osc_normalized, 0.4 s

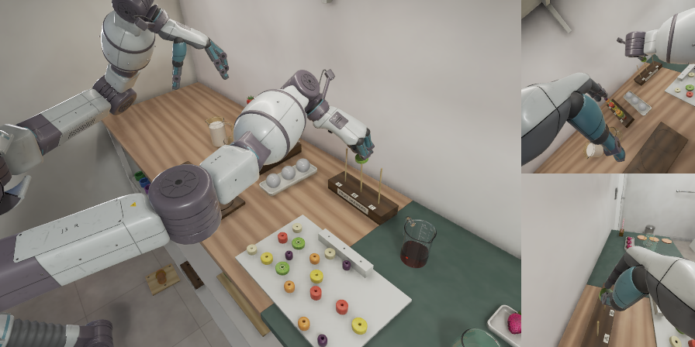R 1059 -1 192, 45 11 -88, 24 -97 0, 3, tips 21 41 153, 24 74 155, 9 54 93. L 689 274 398, 0 0 -100, -100 0 0, 119, tips 21 14 152, 30 -130 154, 6 -130 154. Base. Camera 584 -700 756, 19 78 -60, 94 -32 -11

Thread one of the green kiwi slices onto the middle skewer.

[0.004, -0.003, -0.050, 0.000, 0.000, 0.000, 1.00, 0.003, 0.018, -0.002, 0.004, -0.008, -0.002, 0.000, 0.000, -0.011, 0.000, 0.000, 0.000, 0.000, 0.000, 0.000, -1.00, 0.000, 0.000, 0.000, 0.000, 0.000, 0.000, 0.000, 0.000, 0.000, 0.000, 0.000, 0.000]
